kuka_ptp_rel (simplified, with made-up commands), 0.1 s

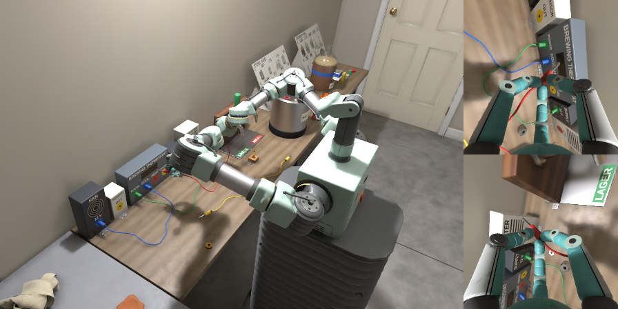R joints 109 32 -118 107 -148 92 79, 618 -222 177, 59 -29 -76, -69 32 -65, 10, tips 0 -21 147, 9 3 145, -9 3 145. L joints 109 16 -117 101 -145 95 85, 618 110 177, 60 27 -75, 69 30 66, 10, tips 0 20 146, 9 -3 144, -9 -2 144. Torso joints 286. Base. Camera -147 964 1105, 40 -70 -59, -85 -53 5

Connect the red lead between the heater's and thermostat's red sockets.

R: PTP_REL {A1 -2.86, A2 0.53, A3 0.50, A4 -1.92, A5 -0.78, A6 -5.44, A7 -1.95}
R: GRIP(0.0)
L: PTP_REL {A1 -2.73, A2 0.62, A3 0.17, A4 -1.74, A5 -1.26, A6 -4.91, A7 -2.03}
L: GRIP(0.0)
